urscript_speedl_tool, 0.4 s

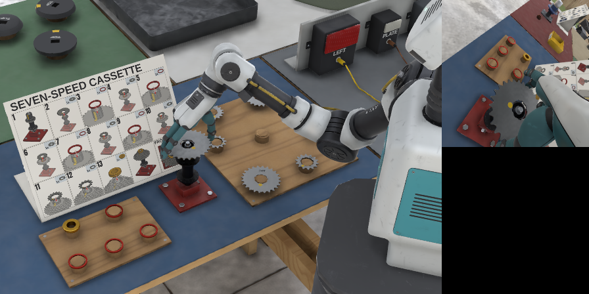R -28 1143 1352, 2 100 4, -82 4 -57, 96, tips 16 -1 124, 26 138 103, 4 126 121, -10 41 66, -21 39 60. Base. Camera 1296, 2 65 76, 100 -3 0

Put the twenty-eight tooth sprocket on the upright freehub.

speedl(in_tool([0.003, -0.002, 0.002, 0.00, 0.00, 0.00]), a=5)
rq_move(0)
set_thumb([0.000, 0.000, 0.000])
set_index([0.000, 0.000, 0.000])
set_middle([0.000, 0.000, 0.000])
set_ring([0.000, 0.000, 0.000])
set_little([0.000, 0.000, 0.000])
set_base([0.000, 0.000, 0.000])
